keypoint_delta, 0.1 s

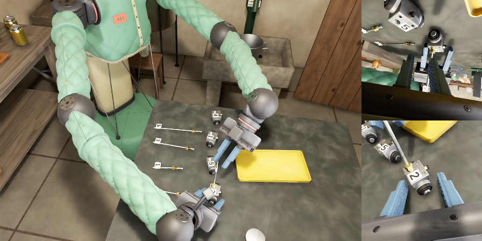R 93 758 403, 51 55 67, 80 0 -61, 50. L 123 696 491, -55 67 -50, 68 0 -74, 24. Camera 786, 0 73 69, 100 0 0

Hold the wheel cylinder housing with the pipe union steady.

R501502502531500477470500523 L500500500
